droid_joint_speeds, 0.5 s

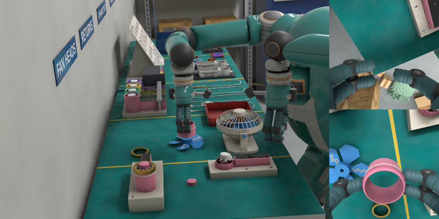R joints 100 42 -67 93 87 -94 12, 501 -44 96, 0 1 -100, 50 87 1, 49, tips 0 -34 133, 12 32 131, -12 31 131. L joints 95 92 -61 127 -75 91 -81, 388 284 169, -1 1 -100, -76 -65 0, 24, tips 0 21 129, 12 -20 131, -12 -20 131. Torso joints 423. Base. Camera 1017 1204 661, -32 -88 -34, -93 36 -6

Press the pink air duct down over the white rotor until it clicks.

[0.18, -0.53, -0.07, -0.31, -0.02, 0.00, 0.25, 0.73, 0.000, 0.000, 0.000, 0.000, 0.000, 0.000, 0.000, 0.000, 0.000, -0.01, -0.01, -0.01, 0.00, -0.01, 0.00, 0.00, 0.81, 0.000, 0.000, 0.000, 0.000, 0.000, 0.000, 0.000, 0.000, 0.000, 0.002, 0.000, 0.000, 0.000]
